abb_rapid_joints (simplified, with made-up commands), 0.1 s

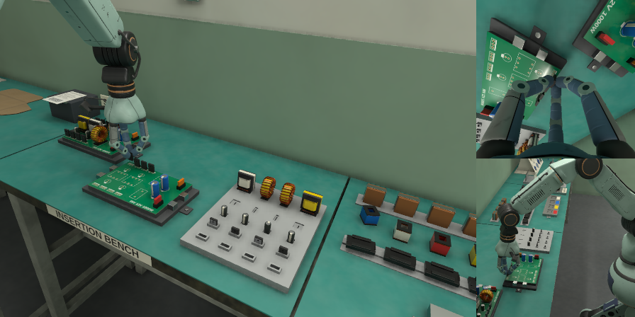R joints -22 32 89 -6 49 26, 493 204 46, 2 0 -100, 100 0 2, 2, tips 0 -12 147, 6 4 146, -6 5 146. Torso joints 204. Base. Camera -18 -348 432, 79 38 -48, 47 -88 6
MoveAbsJ [-22.1,31.5,88.9,-6.0,49.2,25.6], v10, fine, tool0;
g_MoveTo 2.0;
Set_thumb [0.0,-11.7,146.7];
Set_index [6.2,4.4,146.0];
Set_middle [-6.1,4.7,145.9];
Set_torso [204.4];
Set_base [0.0,0.0,0.0];

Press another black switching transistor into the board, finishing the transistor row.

MoveAbsJ [-22.1,31.5,89.0,-6.0,49.0,25.5], v20, fine, tool0;
g_MoveTo 0.0;
Set_thumb [0.0,-1.3,141.5];
Set_index [-3.6,-2.4,139.5];
Set_middle [3.6,-1.6,139.9];
